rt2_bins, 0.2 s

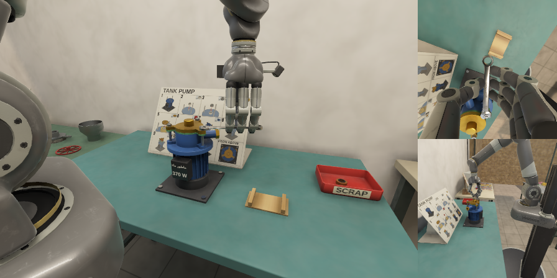R 537 24 210, -6 -4 -100, -74 -67 7, 7, tips 0 -17 176, 30 13 178, 0 13 177, -30 14 178. Camera 104 -285 371, 66 66 -36, 70 -71 -2

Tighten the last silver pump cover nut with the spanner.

0 128 128 128 128 128 128 255 128 128 128 128 128 128 128 128 128 128 128 128
